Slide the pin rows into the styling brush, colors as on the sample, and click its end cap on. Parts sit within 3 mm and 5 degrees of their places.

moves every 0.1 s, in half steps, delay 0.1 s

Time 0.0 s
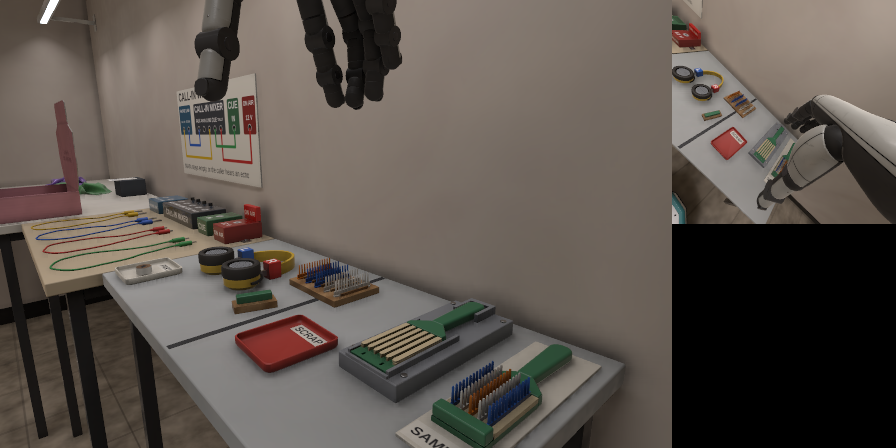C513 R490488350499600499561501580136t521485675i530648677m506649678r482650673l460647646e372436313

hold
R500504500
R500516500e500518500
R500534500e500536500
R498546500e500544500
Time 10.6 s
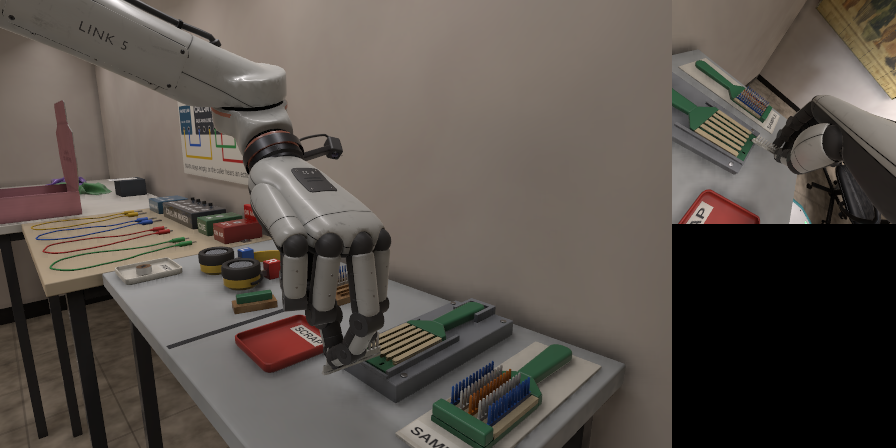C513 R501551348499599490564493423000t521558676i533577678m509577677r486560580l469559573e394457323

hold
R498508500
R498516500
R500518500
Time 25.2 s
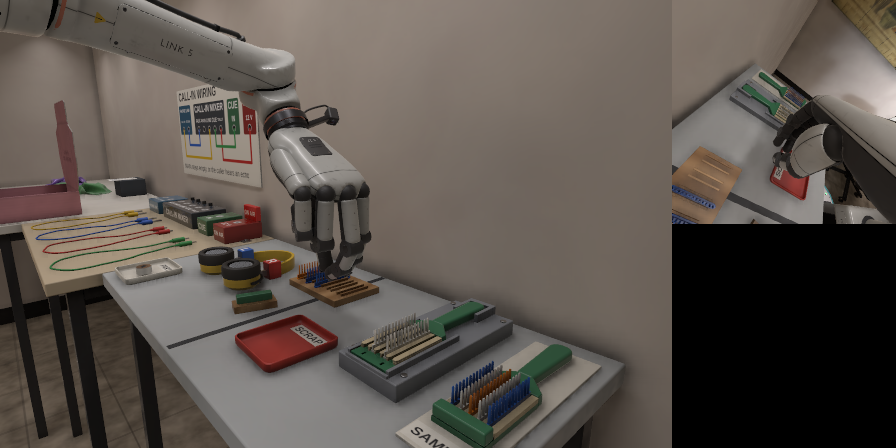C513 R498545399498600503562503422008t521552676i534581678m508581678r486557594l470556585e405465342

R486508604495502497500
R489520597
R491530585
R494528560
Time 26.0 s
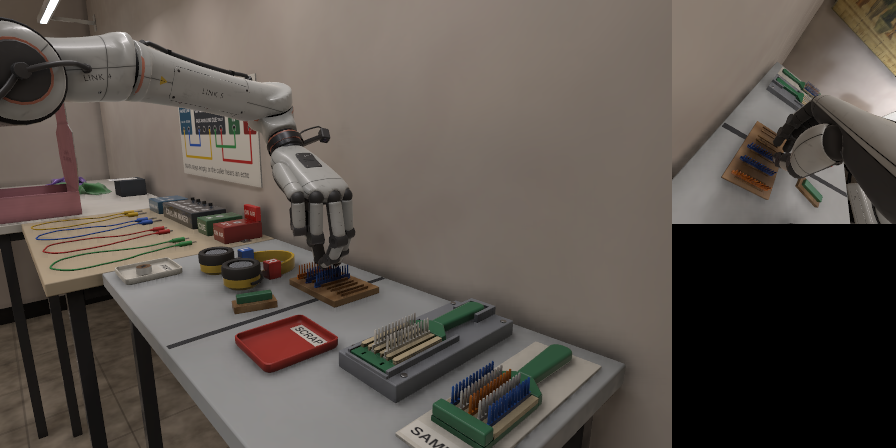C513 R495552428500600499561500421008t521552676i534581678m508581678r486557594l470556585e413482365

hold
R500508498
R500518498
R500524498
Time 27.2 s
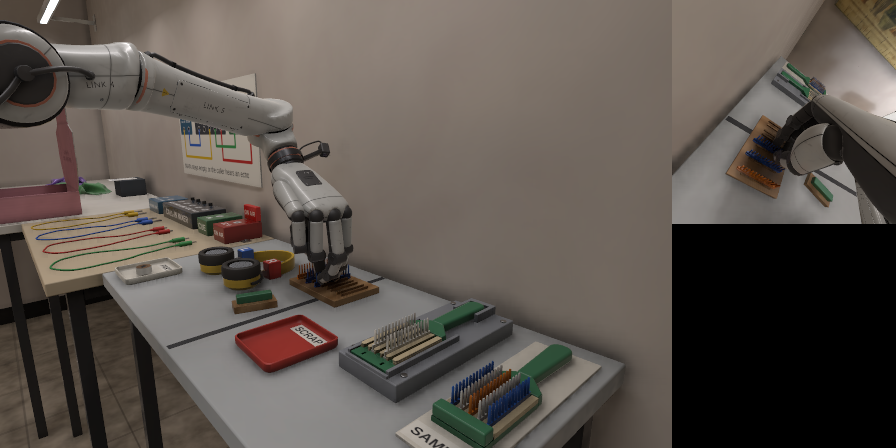C513 R495559429500600500561500421001t521555677i534577678m509577678r486557594l470556585e413482366

Rt500503499i499500500m500499499
R500496498t501510497i498498499m499496498r500500497l500500497
R500478498t502518494i498496497m499493496r500500496l501500496
R501458492t502518494i498493497m499492496r500500496l501501496
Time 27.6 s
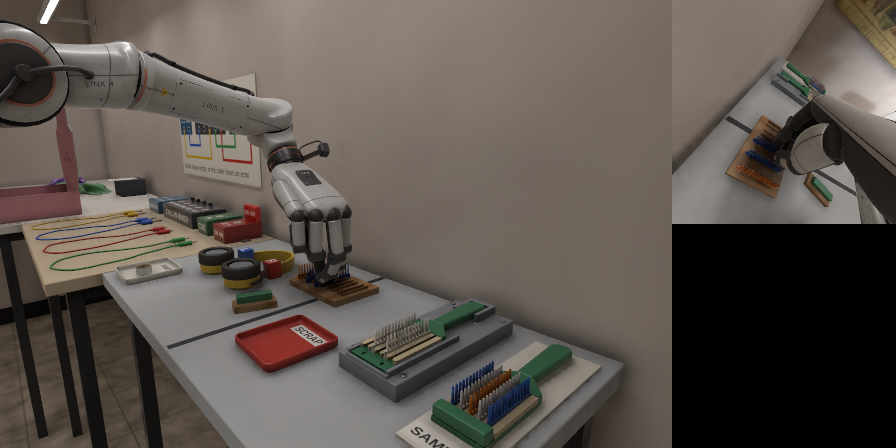C513 R495559429500600500561500421000t521556677i533577678m509576678r486557592l469556583e413482366

R504446463i499492497m499491496r500500496l501501496
R506448428500498500500r500500496l501501496
R508460405r500501496
R510478397496500501500i498492497r500501496l500501497
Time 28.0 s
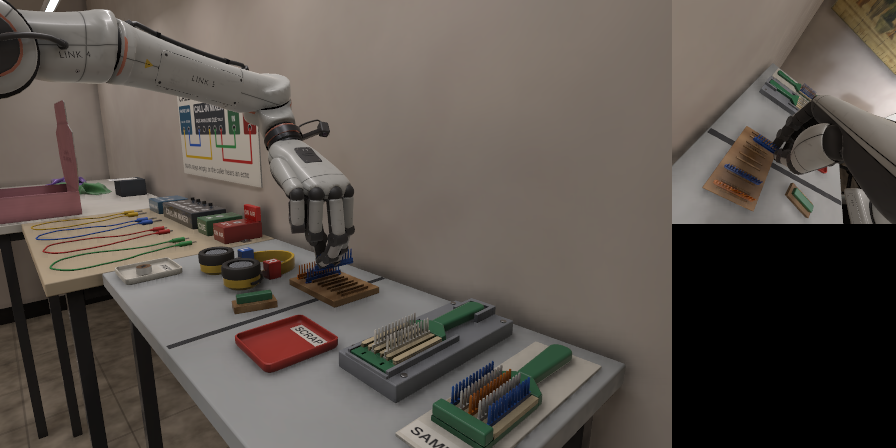C513 R496548418500600501562500421000t521557676i534577678m508575678r486557587l470557578e411476359

R511492392494500501500r500501496l500501497
R511496390492498499500
R509498389492498499500t501516494r500501496l500501497
R509500389492500501500
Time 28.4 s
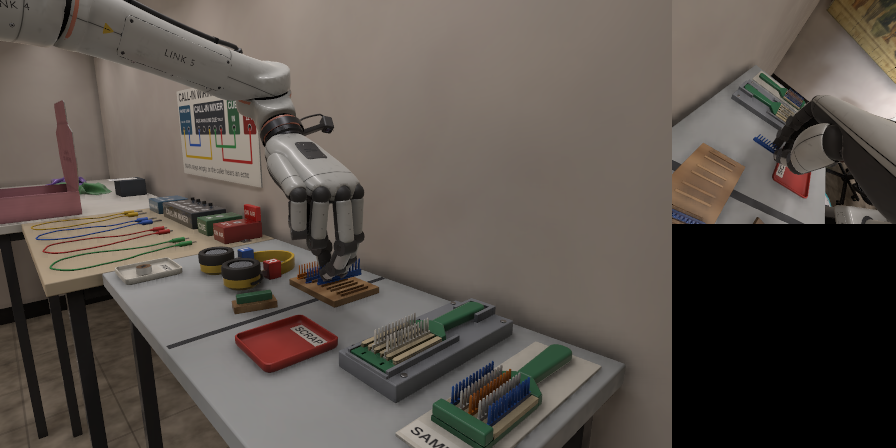C513 R498546395500600497563498422000t521557676i534577678m508575678r486558583l470558575e406466345

R509500391492500501500
R511500392492498499500r499502499l500501499
R511498390492498499500
R510500393492500501500
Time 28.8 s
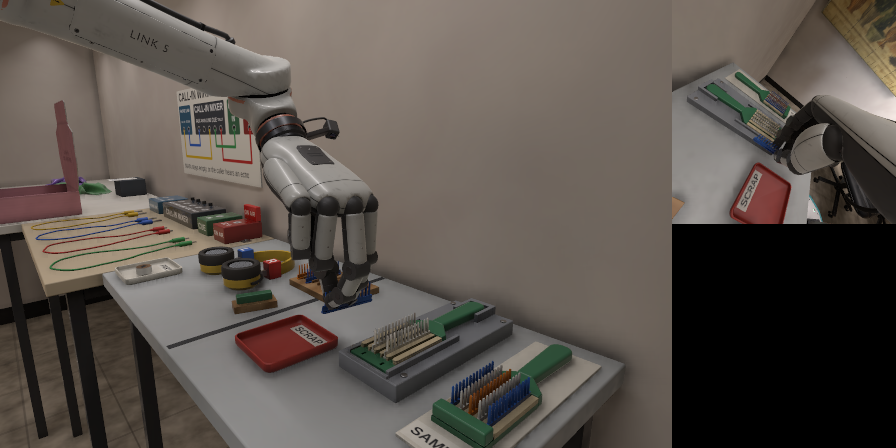C513 R500546370499600493564495423000t521557676i534577678m508575678r486560580l469559573e400460333

R509512399
R510524407496500499500
R507526436
R504522463
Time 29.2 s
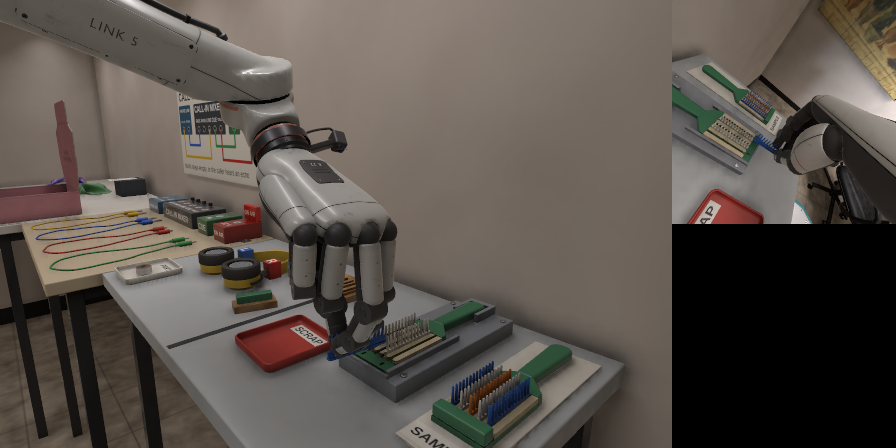C513 R502550349498600491564494424000t521557676i534577678m508575678r486560580l469560573e395458324

R501512484
hold
hold
hold
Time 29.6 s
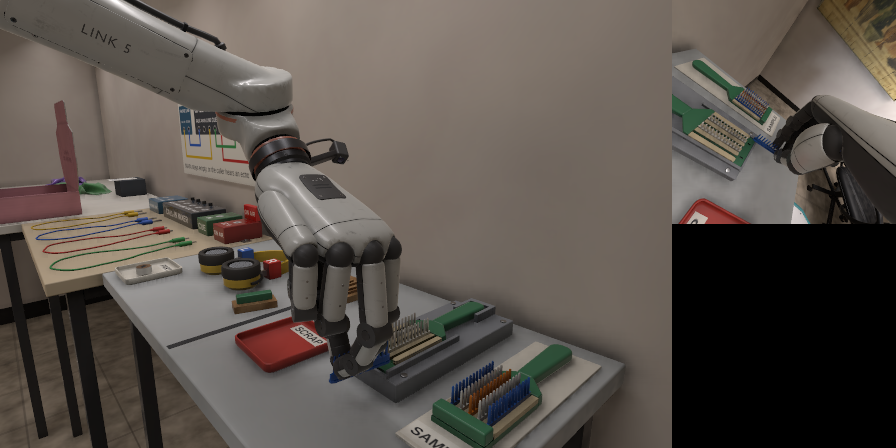C513 R503552346499599490564493424000t521557676i534577678m508575678r486560580l469560573e394457323

R500500500
hold
R500500500
hold
R498500500
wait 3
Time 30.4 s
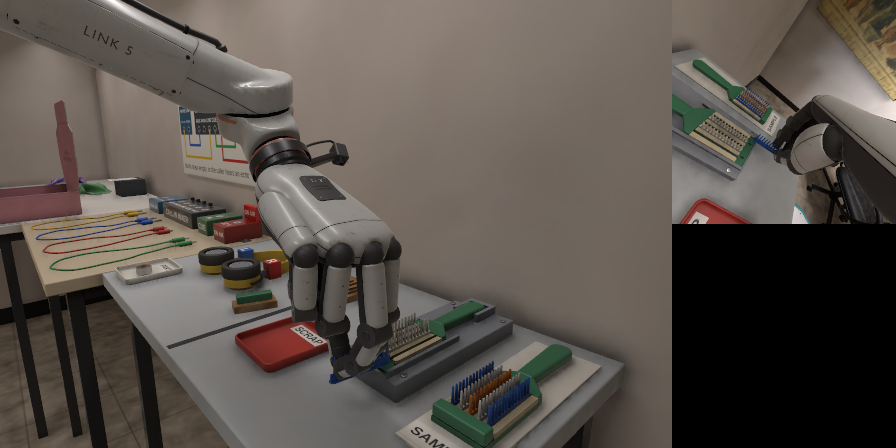C513 R503553346499599490564493424000t521557676i534577678m508575678r486560580l469560573e395458323

R498504500500496500500t500515495r500501499
R496510501500492500500
R498512500
R500510502
R503506504
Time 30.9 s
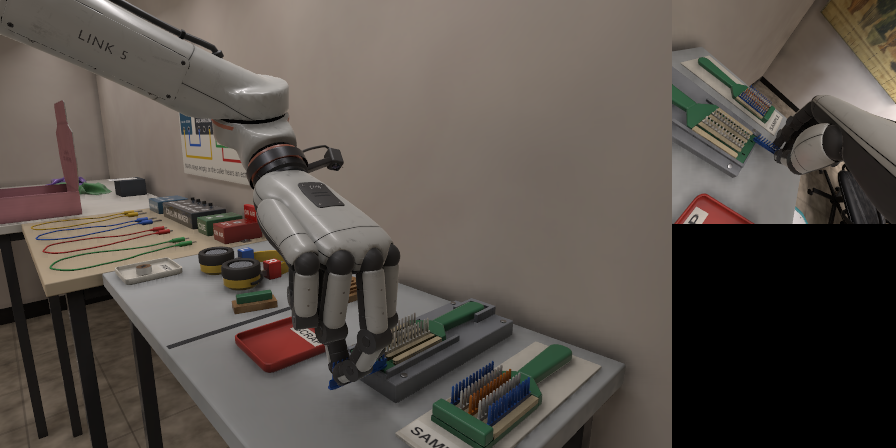C513 R502554347499599489567493426000t521557676i534576677m508575678r486561579l469560572e394457323

R505502505
R510500508
R514500510
R516500511502500500500
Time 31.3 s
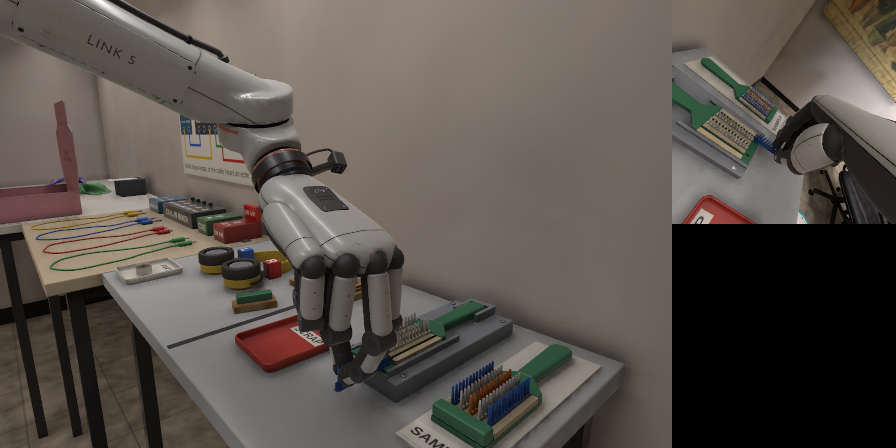C513 R504555348499599490567493426000t520557676i533576677m508575678r486561579l469560572e396458324

R517500513504500497500
R519500517503500495500
R524500520503500495500
R521502517503500495500
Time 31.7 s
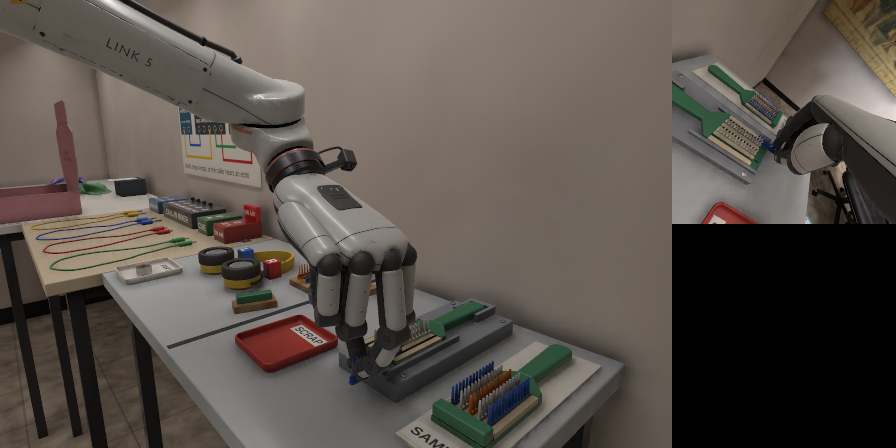C513 R508555351501600491567493426000t520557676i533576677m508575678r486561579l469560572e399459326

R514500512t501512496i499495498m500494497
R507500507t500504499i500498499m500498499
Rt500499500i500501500m500501500
Rt500499500i500501500m500501500
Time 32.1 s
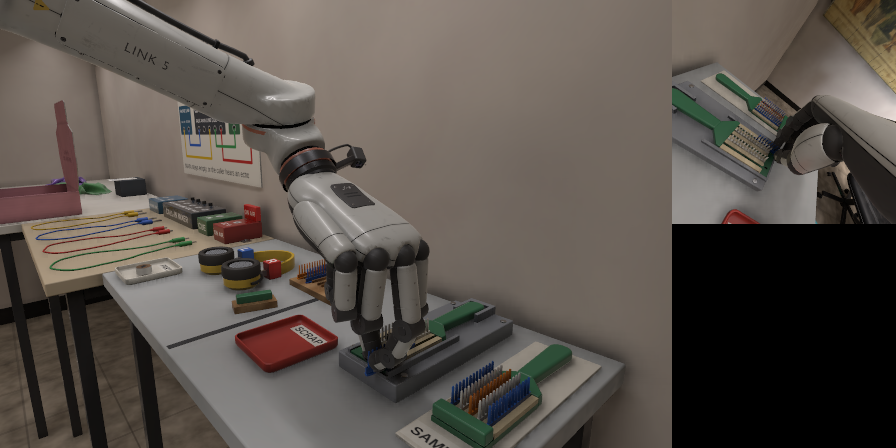C513 R512555354502600493566493425000t520557676i534576677m509575678r486561579l469560572e401460328

R498502498t500498500i500502500m500502500
Rt500498500i500503500m500502500
Rt500497500i500504500m500503500
Ri500502500m500504500r500499502l500499502
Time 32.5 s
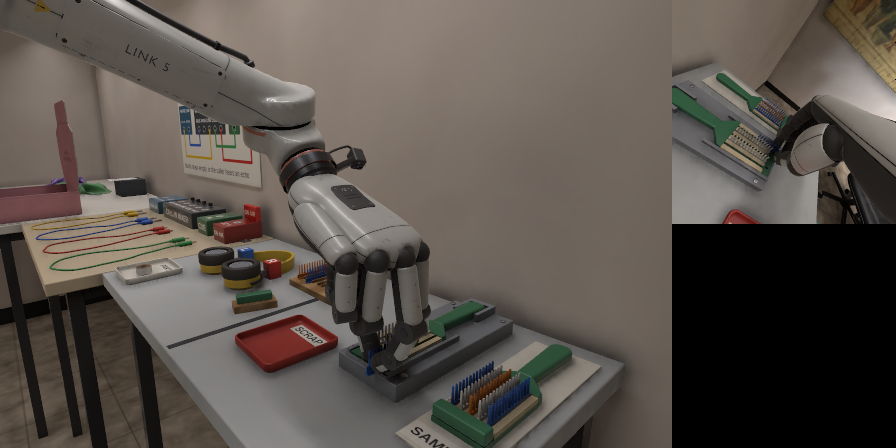C513 R512556354503600493566493426002t520554677i534579677m509578678r486561579l469560572e401460328

Rt501498500l500500504
Rr500497509l500498505
R498498498i500500501r500498506l501497508
R491498494i500501501r500499504l501498505
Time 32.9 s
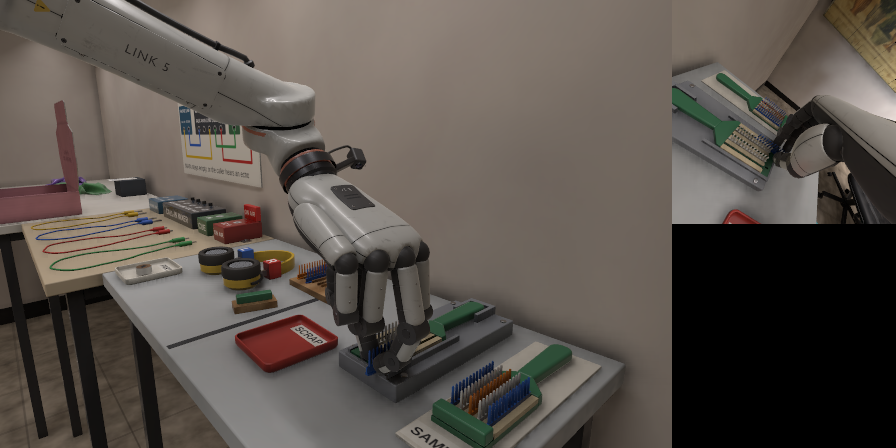C513 R512556354503600493566493426008t520552677i534581677m509581678r486559583l468559576e401460328

R483498487r500498505l501500504
R473498476l501500502
R465498472l501500502
R463498472502500502500r500500503
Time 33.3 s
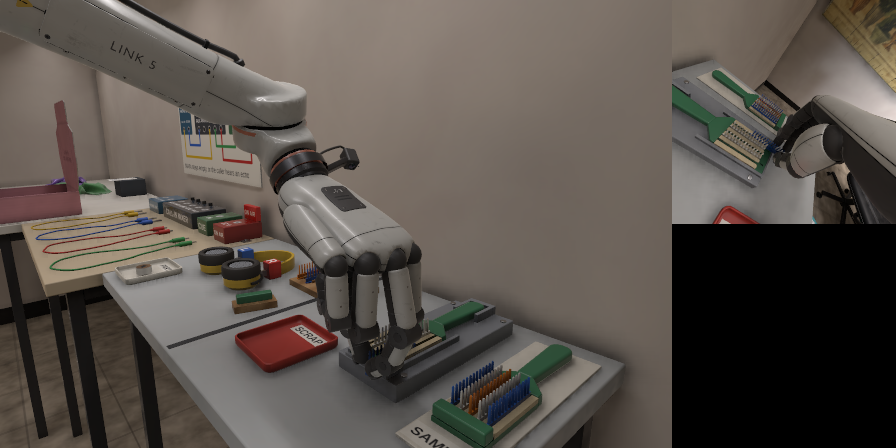C513 R508556352503600493566493426008t521552676i534582678m509582678r486556590l469557582e398459326

R470498479507500505500r500501502l500499502
R476498490514504510500r500501502
R482498501521506513500
R494496511516506511500
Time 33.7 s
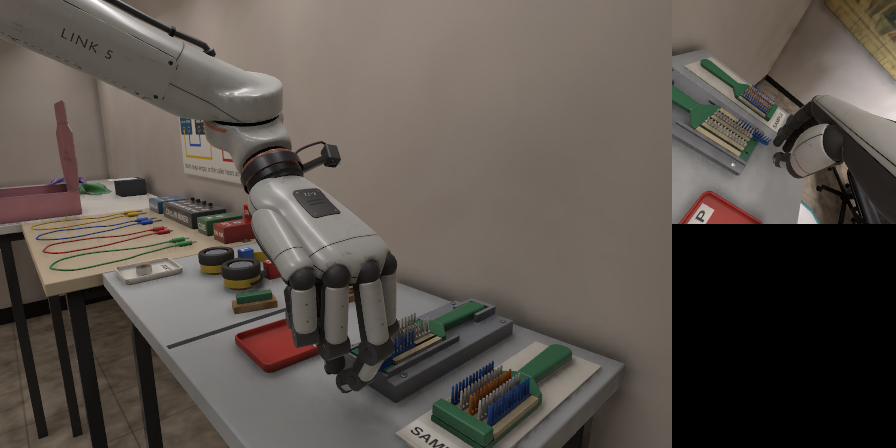C513 R501556347499600499566499425008t521552676i534582678m509582678r486557593l469556584e392457321

R504496513511504506500l501500500
R515500518
R524500518
R526500522
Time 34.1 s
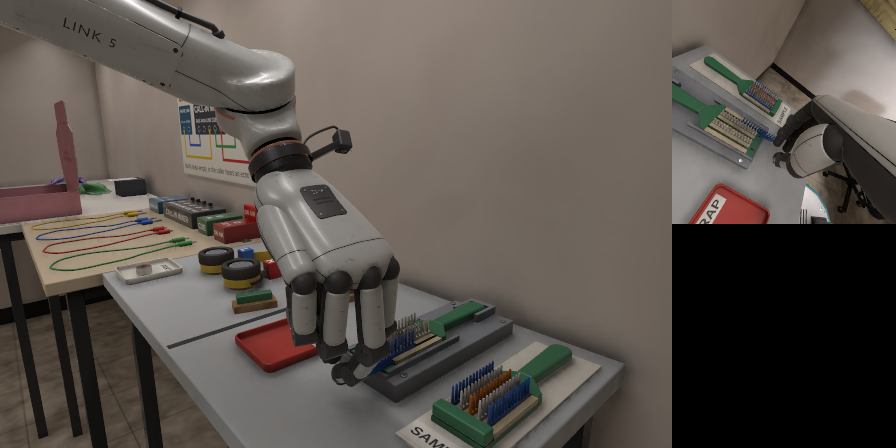C513 R502555351494600508563510423009t521552676i534582678m509582678r486557594l470556584e393457321

R524498522
R520498519500500500500
R517498513
R512498510
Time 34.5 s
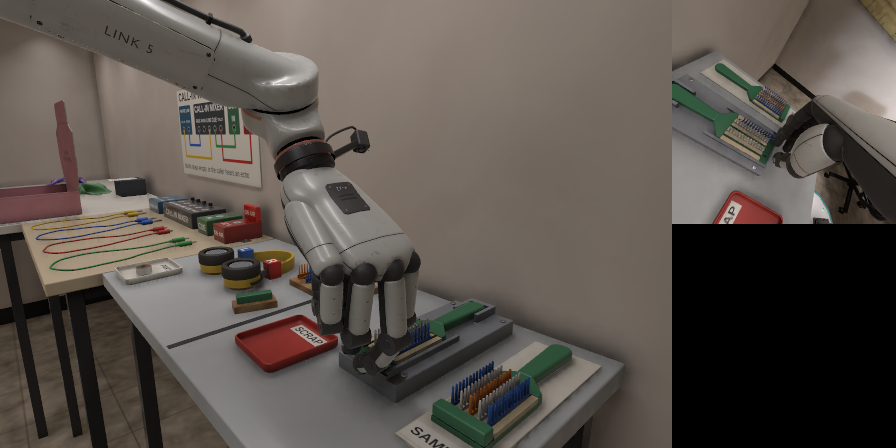C513 R507556356494600507563510423009t521552676i534582678m509582678r486557594l470556584e399459325

R507500507
hold
R502498502
hold
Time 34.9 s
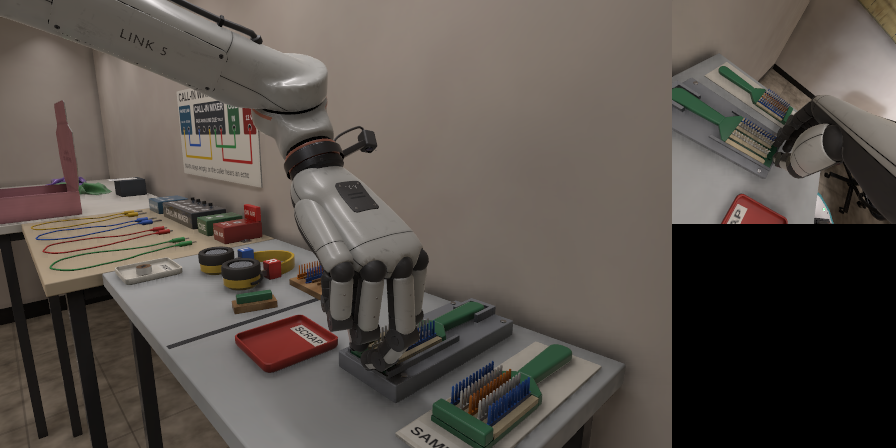C513 R509555357494600507563510423008t521552676i533581678m509582678r486557594l470556584e401459326

hold
R493484497i501501500
R487468496
R481454520
R479454552
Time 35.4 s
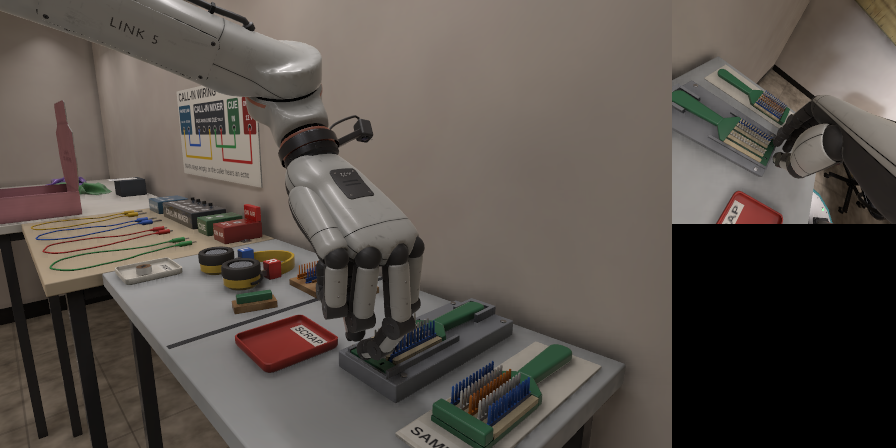C513 R507551357494600508563510423009t521552676i534582678m509582678r486557594l470556584e399459325

R478466581
R477484598498500500500
R476496606496500499500
R476498608
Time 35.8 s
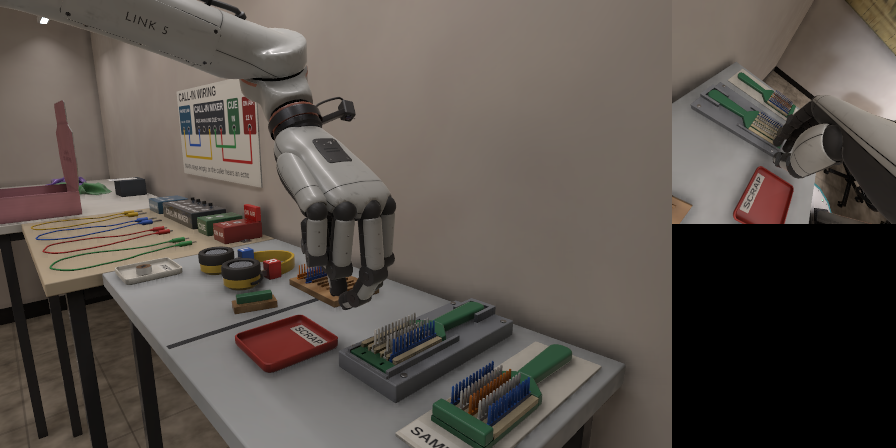C513 R503545375495600506563508423009t521552676i534582678m509582678r486557594l470556584e400460329

R476500606498502498500
R478500603497502496500
R476500604497500496500
R476500604498500498500
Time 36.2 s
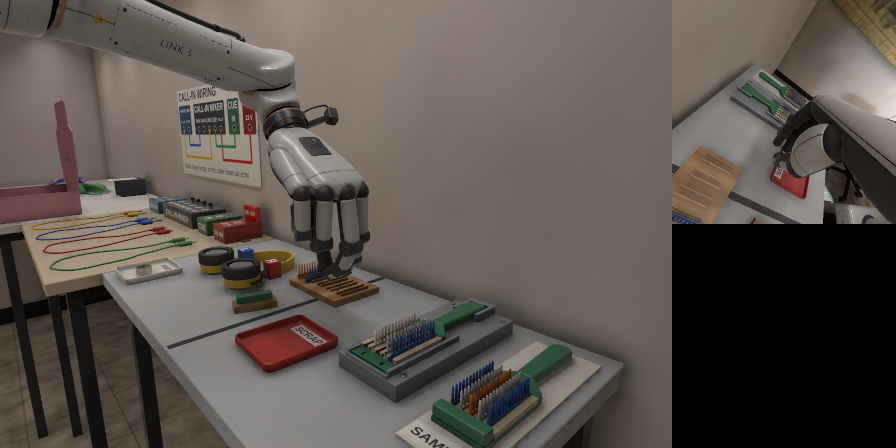C513 R498545399498600503562503422009t521552676i534582678m509582678r486557594l470556584e405465342

R476504604498500498500
R477508601497502496500
R480518595
R482528584
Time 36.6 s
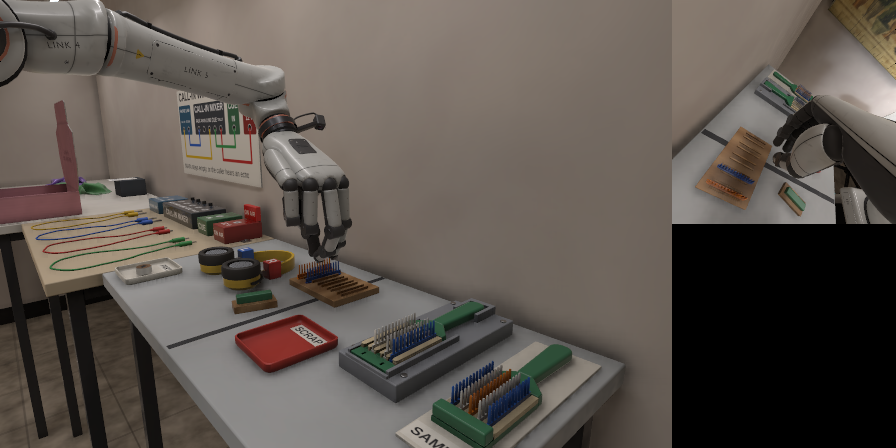C513 R493546422501600499561499421009t521552676i534582678m509582678r486557594l470556584e409474358

R486528561
R492522536
R498510514
hold
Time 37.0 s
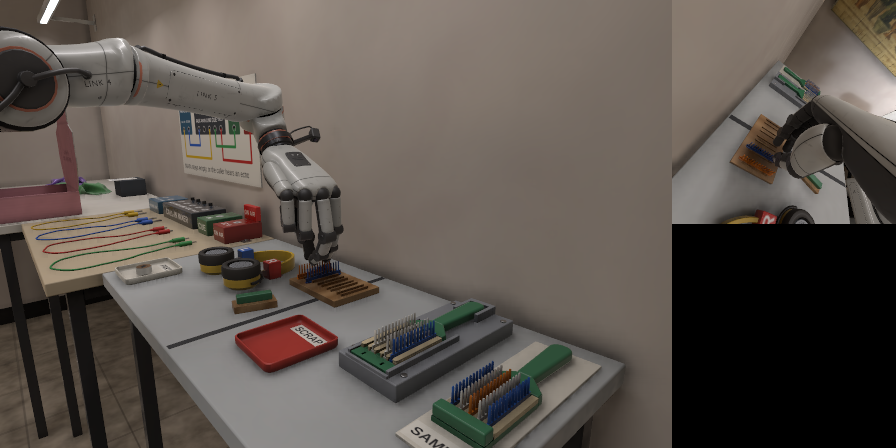C513 R490552434500600499561499421009t521552676i534582678m509582678r486557594l470556584e412483368

hold
hold
hold
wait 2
R499496496
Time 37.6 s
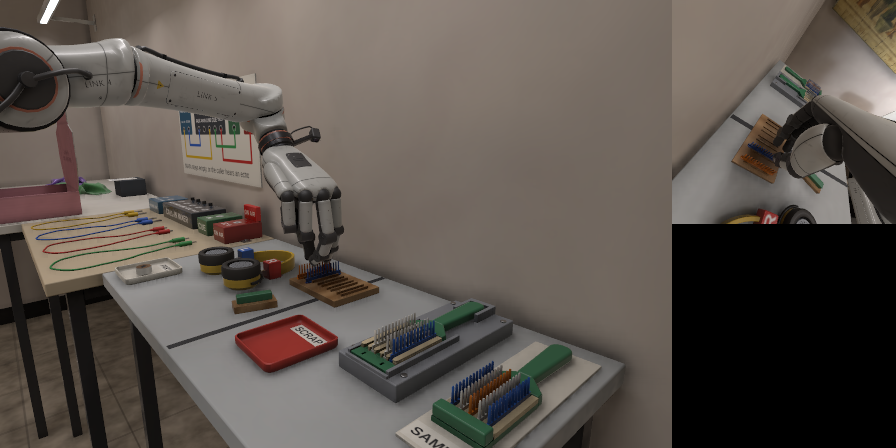C513 R491552434500600500561500421009t521552676i534582678m509582678r486557594l470556584e412483368

hold
hold
hold
R500510498
R500520498500498500500
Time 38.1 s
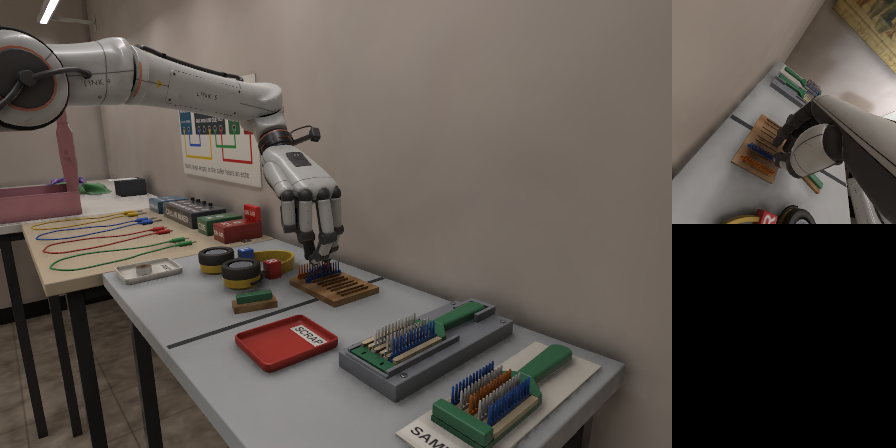C513 R491552434500600500561500421009t521552676i534582678m509582678r486557594l470556584e412483368

R500524500
R500522498
R500522498
R500518498t501503500i500497500m500497500
